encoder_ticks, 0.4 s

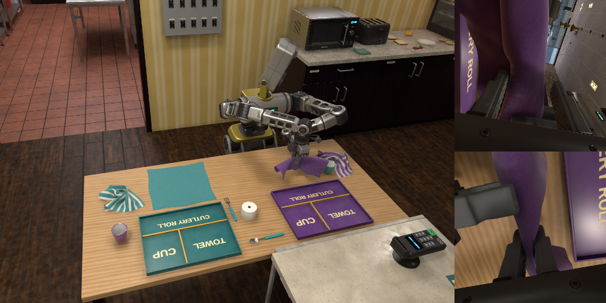R joints 118 3 -112 60 -53 91 -39, 497 -7 132, -7 0 -100, 100 -1 -7, 11. L joints 102 21 -115 127 4 -102 25, 489 47 133, 100 -1 -3, 3 0 100, 52. Torso joints 290. Base. Camera 1708 -798 1178, -77 27 -58, 30 95 4
3391,2085,775,2730,1448,3081,1605,11,3210,2282,740,3498,2097,884,2327,52,290,0,0,2048

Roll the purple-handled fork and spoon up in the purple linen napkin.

3392,2085,776,2729,1448,3082,1605,9,3222,2280,736,3504,2110,882,2332,52,289,0,0,2048
